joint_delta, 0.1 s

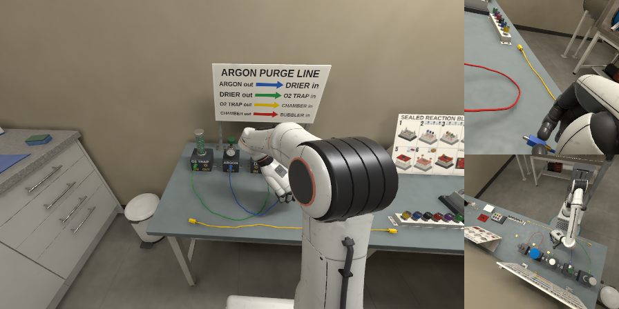R joints -13 18 104 -65 108 127, 520 -45 904, 14 -21 -97, -69 -72 5, 0, tips 25 49 155, 26 77 157, 9 62 101, -14 58 90, -30 56 81. Torso joints 412. Base. Camera 28 162 1491, 79 4 -62, 6 -100 0

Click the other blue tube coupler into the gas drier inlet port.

R462489514484465480500t500503499i501497498m500500500r500500500l500500500 B500500500
